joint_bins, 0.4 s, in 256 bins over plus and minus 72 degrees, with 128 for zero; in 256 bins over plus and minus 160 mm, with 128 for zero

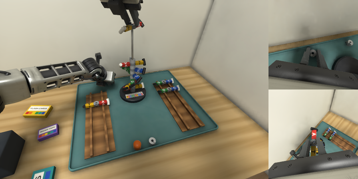R joints 133 8 -118 75 -84 88 93, 562 -104 331, 51 -39 -76, -60 -80 1, 23. L joints 83 11 -102 60 -116 42 43, 660 6 27, 59 -24 -77, -38 -93 0, 22. Torso joints 328. Base. Head -12 42. Camera 122 -18 429, 73 -16 -66, -21 -98 0

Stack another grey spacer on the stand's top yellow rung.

125 129 126 135 125 124 135 0 128 128 128 129 128 129 128 1 128 128 128 128 128 128
